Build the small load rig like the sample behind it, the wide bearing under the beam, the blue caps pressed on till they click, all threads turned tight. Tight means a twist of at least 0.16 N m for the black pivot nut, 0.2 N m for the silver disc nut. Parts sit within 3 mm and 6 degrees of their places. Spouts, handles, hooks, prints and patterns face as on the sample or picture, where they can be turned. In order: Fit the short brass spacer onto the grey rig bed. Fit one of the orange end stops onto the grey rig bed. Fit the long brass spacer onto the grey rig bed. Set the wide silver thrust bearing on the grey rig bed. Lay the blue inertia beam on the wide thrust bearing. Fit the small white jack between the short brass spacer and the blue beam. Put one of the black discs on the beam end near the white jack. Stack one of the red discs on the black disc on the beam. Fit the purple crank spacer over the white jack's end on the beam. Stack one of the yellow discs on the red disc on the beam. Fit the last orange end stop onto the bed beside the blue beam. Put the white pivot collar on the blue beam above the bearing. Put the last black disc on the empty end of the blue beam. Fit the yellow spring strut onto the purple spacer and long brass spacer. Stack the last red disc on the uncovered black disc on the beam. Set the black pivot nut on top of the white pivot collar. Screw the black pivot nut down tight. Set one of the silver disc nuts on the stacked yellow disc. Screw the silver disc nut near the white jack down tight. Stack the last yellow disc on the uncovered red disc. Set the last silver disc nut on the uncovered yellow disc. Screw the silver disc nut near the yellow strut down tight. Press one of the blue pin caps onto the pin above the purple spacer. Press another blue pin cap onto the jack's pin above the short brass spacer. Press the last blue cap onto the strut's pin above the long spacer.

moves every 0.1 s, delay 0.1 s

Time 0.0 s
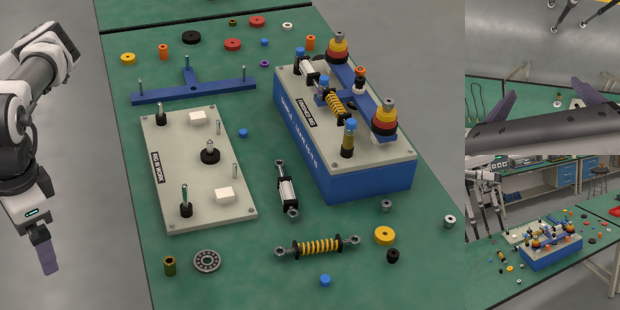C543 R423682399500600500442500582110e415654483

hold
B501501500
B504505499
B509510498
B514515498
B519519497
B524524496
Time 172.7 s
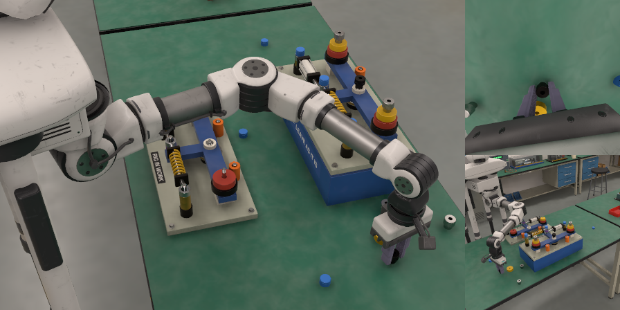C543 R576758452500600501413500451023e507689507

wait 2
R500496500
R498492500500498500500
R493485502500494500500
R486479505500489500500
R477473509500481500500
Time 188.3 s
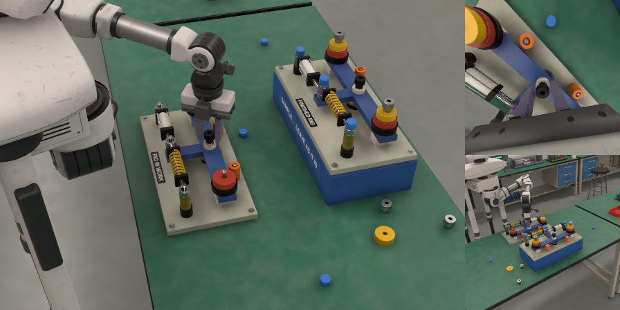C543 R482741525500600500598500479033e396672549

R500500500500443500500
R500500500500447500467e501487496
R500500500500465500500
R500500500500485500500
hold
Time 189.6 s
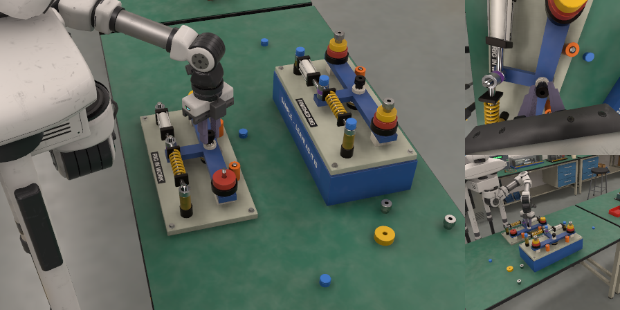C543 R482741525500600500577500564022e396666547

R500500500500556500500
R500500500500557500500
R500500500500558500500e500516504
R500500500500557500500
R500500500500557500500
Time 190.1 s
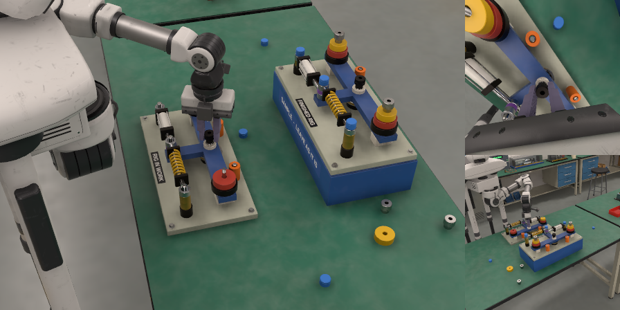C543 R482741525500600500596500472022e396672549

R500500500500557500500
R500500500500558500500
R500500500500557500500
R500500500500557500500
R500500500500557500500e501513502
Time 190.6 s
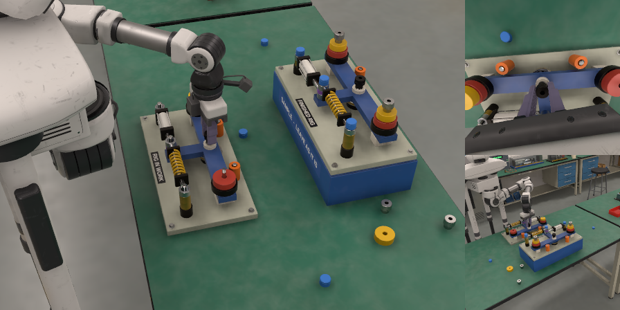C543 R482741525500600500529500404022e396679550

R500500500500558500500
R500500500500557500500
R500500500500557500500
R500500500500557500500
R500500500500557500500
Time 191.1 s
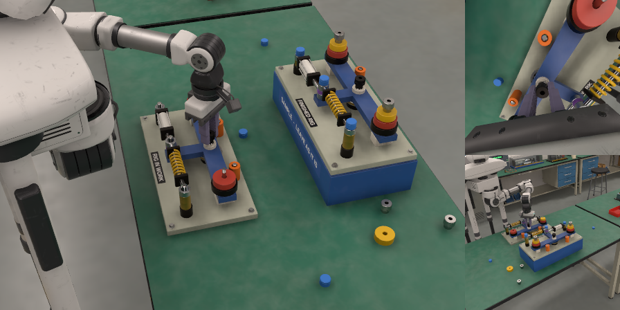C543 R482741525500600500436500423022e396684551

R500500500500557500500
R500500500500558500500
R500500500500558500500
R500500500500557500500
R500500500500557500500e500511501
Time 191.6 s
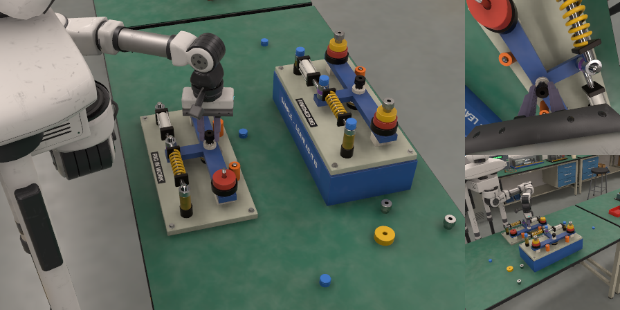C543 R482741525500600500401500513022e396689552

R500500500500557500500
R500500500500557500500
R500500500500557500500
R500500500500554500511
R500500500500536500500
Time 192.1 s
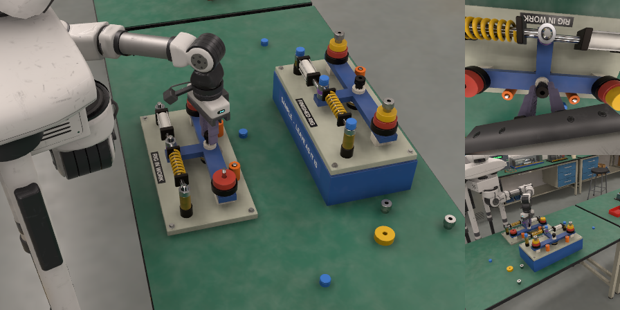C543 R482741525500600500456500590022e397693552

R499500500500512500500
R499500500500481500500
R500500500500458500500e500497500
R500500500500446500500
R500500500500443500500
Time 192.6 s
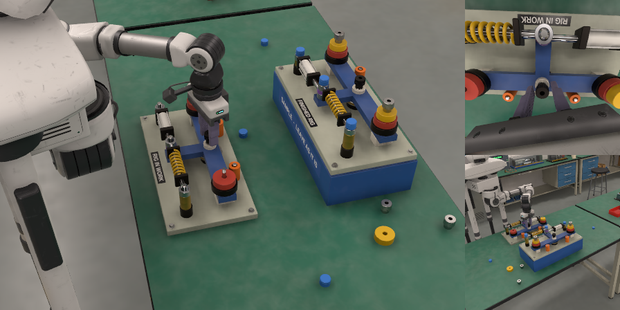C543 R482741525500600500443500582033e397693552

R500499500500443500500
R500500500500443500500
R500500500500443500500e499495500
R500500500500443500500
R500500500500443500500
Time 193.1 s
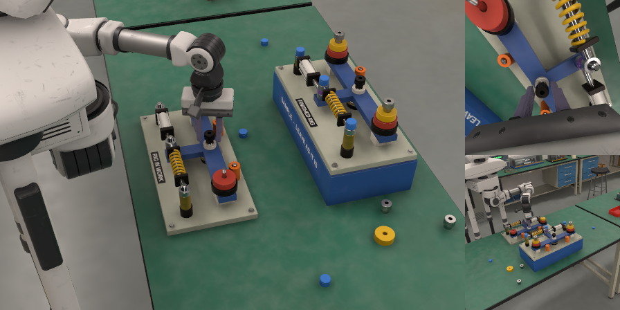C543 R482741525500600501400500497033e396689552

R500500500500443500500
R500500500500443500500
R500500500500443500500
R500500500500443499500
R500500500500443499500
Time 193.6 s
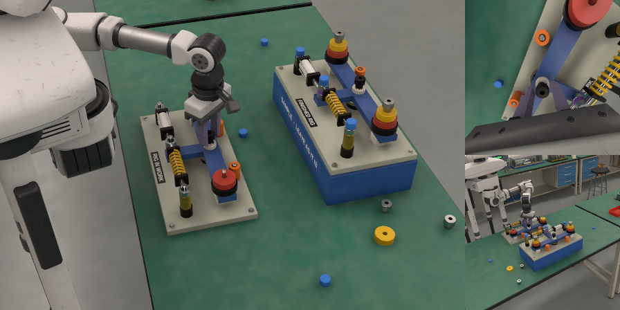C543 R482741525499600500448500415033e396685551

R500500500500443500500
R500500500500443500500
R500500500500443500500
R500500500500443500500e500492498
R500500500500443500500
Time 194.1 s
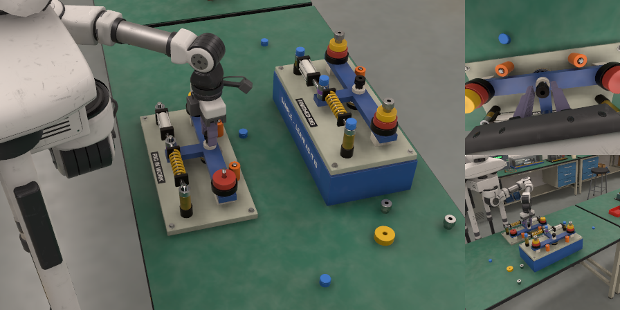C543 R482741525500600500543500410033e396679550

R501500500500443500500
R500499500500443500500
R500500500500443500500
R500500500500444500500e501488497
R500500500500444500500
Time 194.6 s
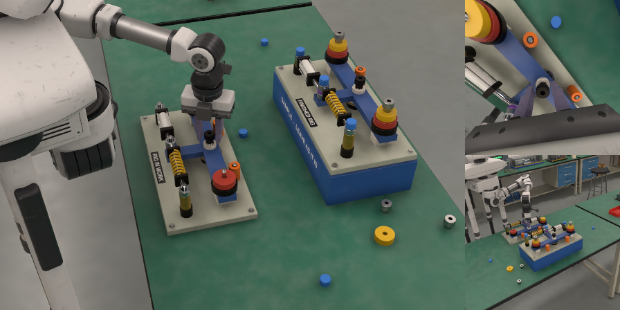C543 R482741525500600500599500487033e396673549

R500500500500443500500
R500500500500446500467e500488497
R500500500500465500500
R500500500500485500500
hold
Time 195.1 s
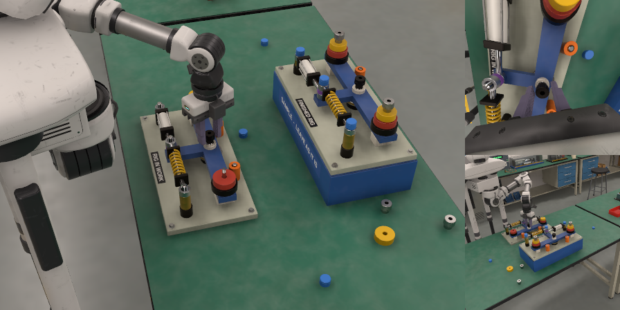C543 R482741525500600500578500562027e396668548

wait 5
R501500500
hold
hold
R501500500500522500500
R501500500500544500500
R501500500500556500500
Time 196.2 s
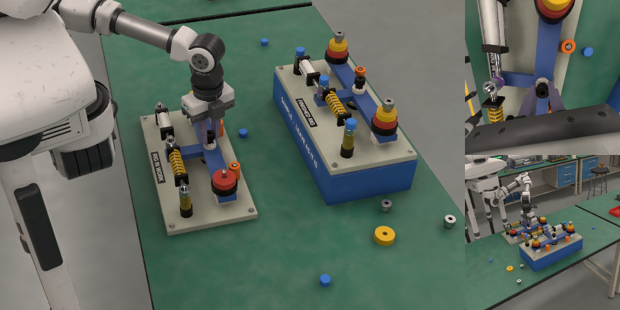C543 R482741525500600500588500548022e396668548

R501500500500557500500
R500500500500558500500
R500500500500558500500
R500500500500557500500e500515503
R500500500500557500500
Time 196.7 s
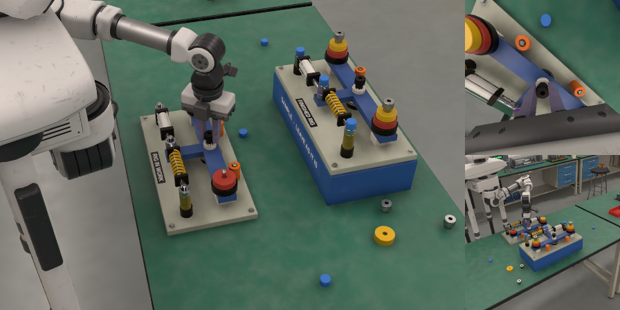C543 R482741525500600500588501452022e396674549

R500500500500557500500
R500500501500557500500
R500500501500557500500
R500500501500557500500
R500500501500557500500
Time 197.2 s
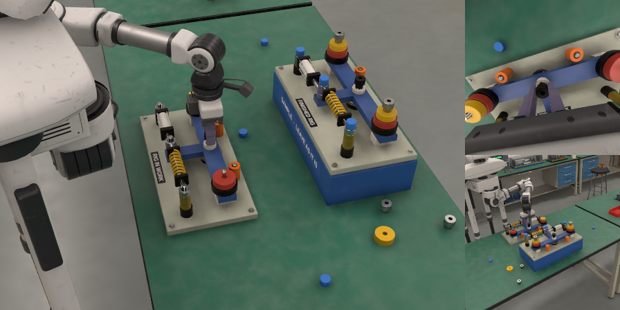C543 R482741525500600500508500400022e396681551

R500500501500557500500
R500500501500557500500
R500500501500557500500e502512501
R500500501500557500500
R500500501500557500500
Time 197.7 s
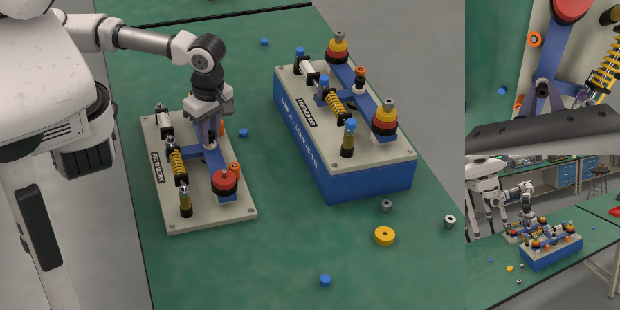C543 R482741525500600500421500439022e396686551

R500500501500557500500
R500500501500557500500
R500500501500557500500
R500500501500557500500
R500500501500557500500
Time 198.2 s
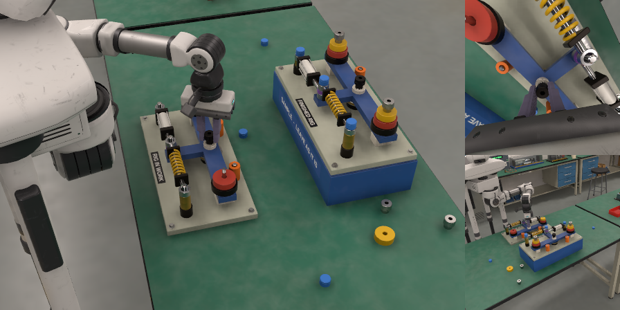C543 R482741525500600500406500533022e396690552

R500500501500557500500
R500500501500557500500
R500500501500553500511
R501500501500535500500
R501500501500511500500
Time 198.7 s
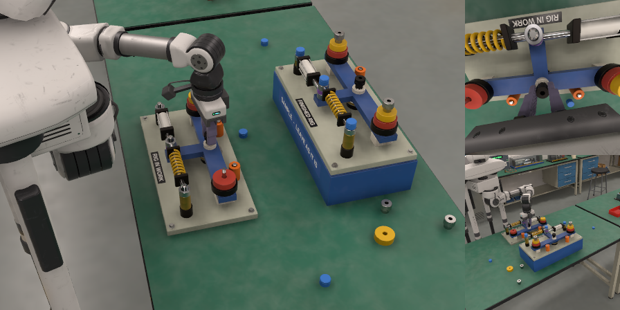C543 R482741525500600500472500596023e397694552

R500500500500481500500
R499500500500458500500
R500500500500446500500e498495500
R500500500500443500500
R500500500500443500500
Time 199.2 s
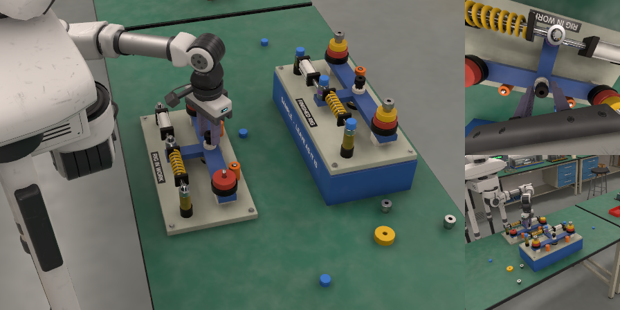C543 R482741526500600500428500570033e397693552

R500500500500443500500
R500500500500443500500
R500500500500443500500e499495500
R500500500500443500500
R500500500500443500500
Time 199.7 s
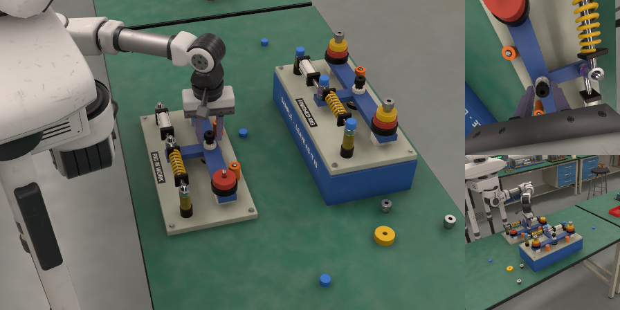C543 R482741526500600501403500478033e396689552

R500500500500443500500
R500500500500443500500
R500500500500443500500
R500500500500443500500
R500499500500444500500
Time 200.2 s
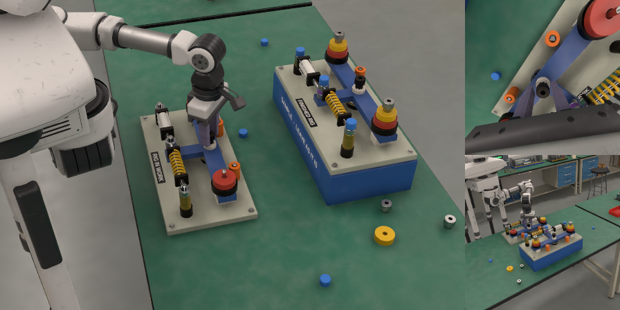C543 R482741526499600500466500406033e396684551

R500500500500444500500
R500500500500443500500
R500500500500443500500
R500500500501443500500e499491498
R500500500501443500500
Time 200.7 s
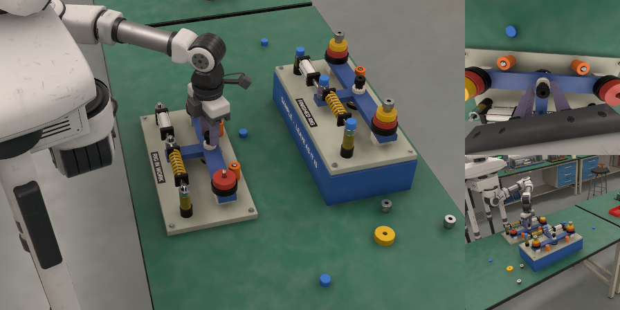C543 R482741526499600500559500420033e396679551

R500500500500443500500
R500499500500443500500
R500500500500443500500
R500500500500443500500e501489497
R500500500500443500500
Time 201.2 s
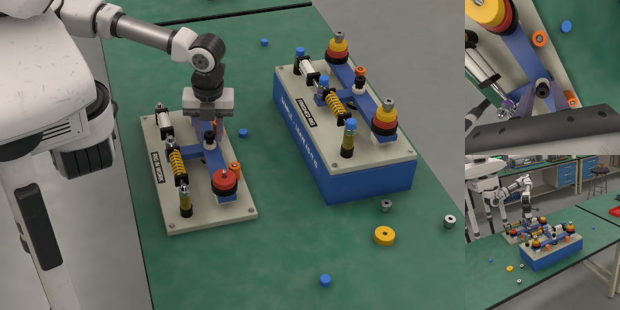C543 R482741526499600500600501506033e396672549

R500500500500447500467
R500500500500465500500
R500500500500485500500
hold
hold
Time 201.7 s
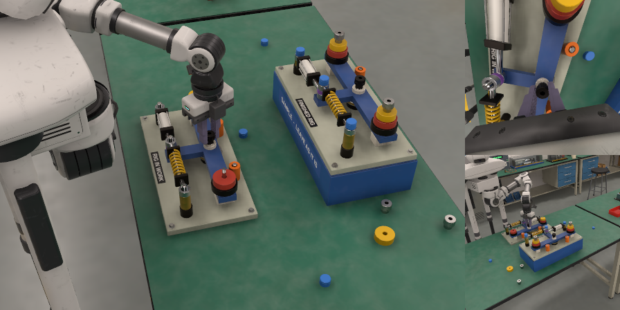C543 R482741526499600500578501563023e396668548

R501500500
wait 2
R501500500500523500500
R501500500500545500500
R501500500500557499500e498517504
R501500500500559499500
R501500500500559500500
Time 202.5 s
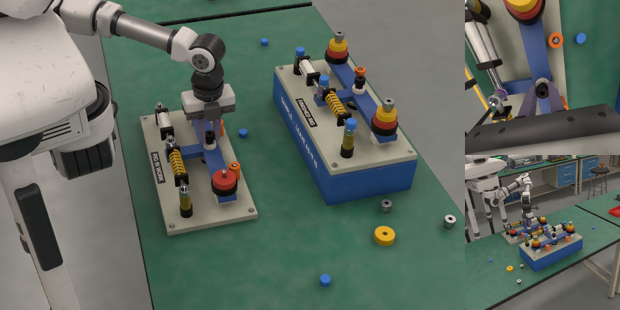C543 R482741526499600500598501519022e396671549

R501500500500559500500
R500500500500558500500
R500500500500558500500
R500500500500558500500e498516503
R500500500500558500500
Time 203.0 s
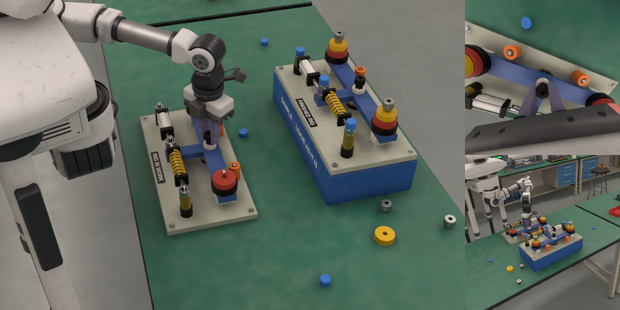C543 R482741525499600500567501426022e396677550

R500500500499558500500
R500500500500558500500
R500500500500558500500
R500500501500558500500
R500500501500559500500
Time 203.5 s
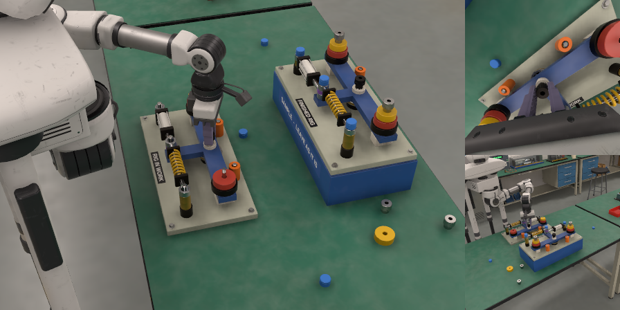C543 R482741525500600500473500404022e396684551

R500500501500559500500
R500500501500558500500
R500500501500558500500
R500500501500558500500
R500500501500558500500
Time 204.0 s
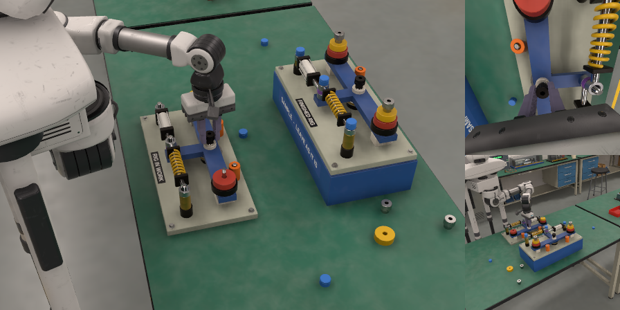C543 R482742525500600500404500472022e396688552

R500500501500558500500e501512501
R501500501500557500500
R501500501500548500500
R501500501500539500500
R501500501500534500500
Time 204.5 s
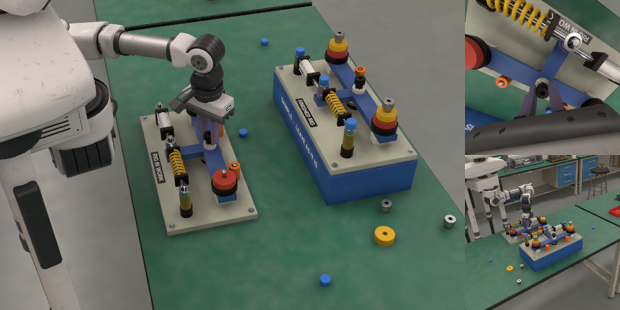C543 R482742525500600500422500563022e397693552

R501500501500531500500
R501500501500520500500
R500500500500509500500
R500500500
hold
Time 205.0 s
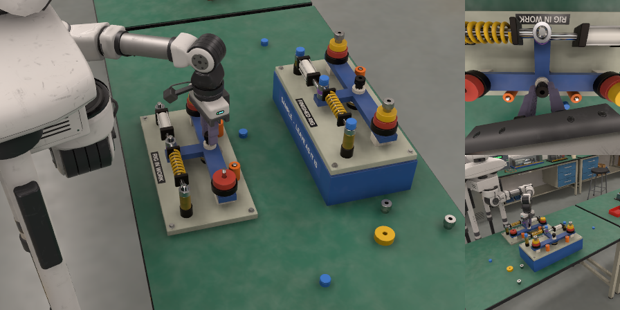C543 R482742525500600500454500589023e397693552

hold
R500500500500503500500
R500500500500506500500
hold
hold
hold
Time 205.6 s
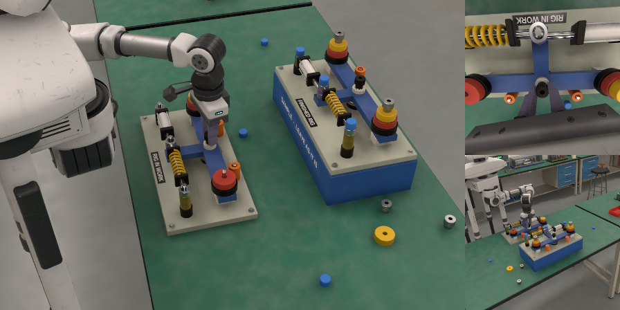C543 R482742525500600500459500591022e397693552

R500500500500503500500
R500500500500505500500
R500500500500507500500
R499500500500507500500
R500500500500499500500
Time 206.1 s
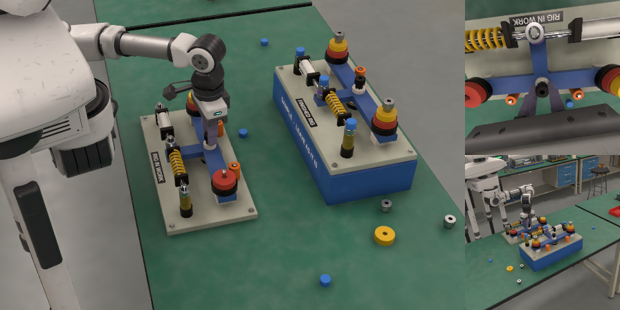C543 R482742525500600500465500594023e397694552

hold
hold
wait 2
R500500500500502500500
R499500500500505500500
R499500499500505500500
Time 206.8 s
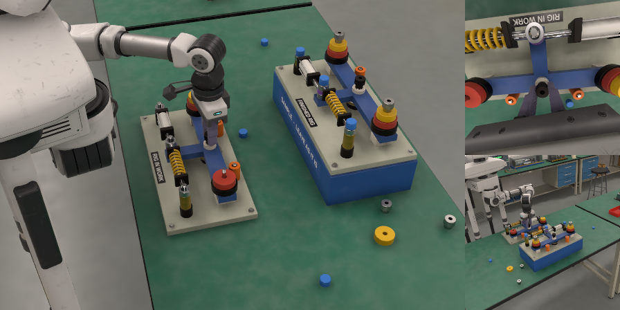C543 R482742525500600500464500593022e397693552

hold
hold
R500500500500501500513
hold
hold
